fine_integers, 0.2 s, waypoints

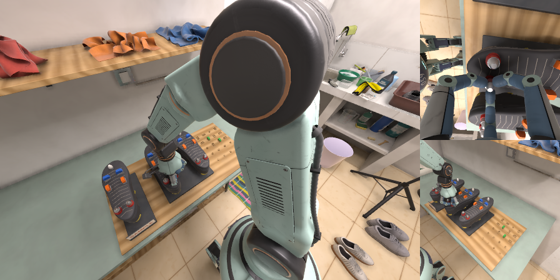R 355 111 163, 0 0 -100, 92 -39 0, 13, tips 0 -14 132, 13 6 132, -13 8 132. Base. Camera 35 163 714, 53 -40 -75, -60 -80 0
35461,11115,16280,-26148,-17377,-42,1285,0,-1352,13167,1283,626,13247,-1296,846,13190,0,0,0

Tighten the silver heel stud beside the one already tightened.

35462,11115,16280,-26521,-16803,-43,0,0,415,11581,-1523,-793,10445,1203,-680,10688,5,10,2
